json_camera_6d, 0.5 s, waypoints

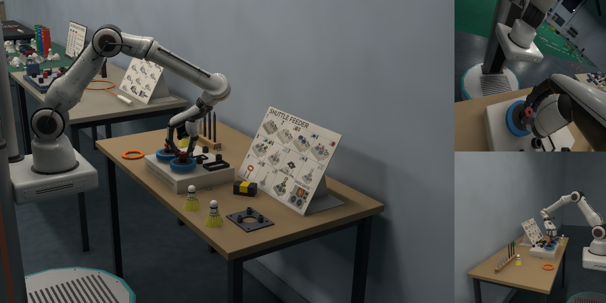R -167 4 2157, 0 94 34, -95 -11 30, 20, tips 22 46 176, 34 87 177, 9 87 177, -14 60 80, -31 59 72. Base. Camera 875, 0 -94 -35
{"arm": {"position": [-0.167, 0.004, 2.157], "rotation": [-0.315, 0.321, -0.893, -0.949, -0.109, 0.295], "gripper": 0.020, "thumb": [0.022, 0.046, 0.176], "index": [0.034, 0.087, 0.177], "middle": [0.009, 0.087, 0.177], "ring": [-0.014, 0.060, 0.080], "little": [-0.031, 0.059, 0.072]}, "base": [0.000, 0.000, 0.000]}

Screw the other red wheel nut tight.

{"arm": {"position": [-0.169, 0.003, 2.158], "rotation": [-0.283, 0.335, -0.899, -0.959, -0.096, 0.266], "gripper": 0.025, "thumb": [0.022, 0.043, 0.177], "index": [0.034, 0.090, 0.177], "middle": [0.009, 0.090, 0.178], "ring": [-0.014, 0.060, 0.080], "little": [-0.030, 0.058, 0.073]}, "base": [0.000, 0.000, 0.000]}
